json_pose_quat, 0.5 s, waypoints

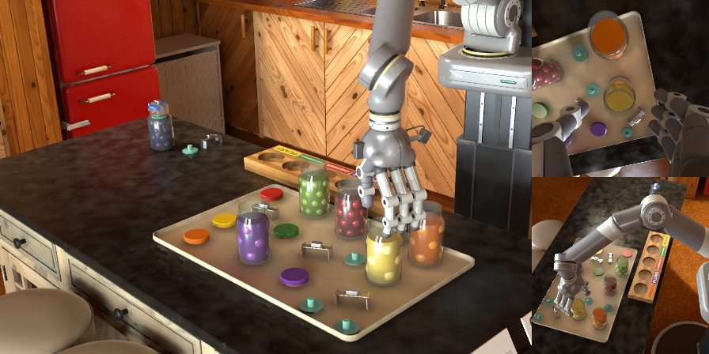R 717 45 158, 0 0 -100, 54 84 0, 106, tips 0 -66 176, 30 64 178, 0 64 178, -30 64 178. Base. Camera 1980 683 816, -75 -55 -38, -57 82 -5
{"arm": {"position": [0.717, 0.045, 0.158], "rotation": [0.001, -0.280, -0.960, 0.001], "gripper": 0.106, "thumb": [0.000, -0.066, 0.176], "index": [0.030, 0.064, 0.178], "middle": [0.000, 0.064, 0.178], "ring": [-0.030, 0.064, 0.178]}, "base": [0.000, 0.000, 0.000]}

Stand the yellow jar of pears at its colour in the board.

{"arm": {"position": [0.717, 0.045, 0.099], "rotation": [0.000, -0.276, -0.961, 0.001], "gripper": 0.076, "thumb": [0.000, -0.054, 0.176], "index": [0.030, 0.042, 0.178], "middle": [0.000, 0.042, 0.178], "ring": [-0.030, 0.042, 0.178]}}
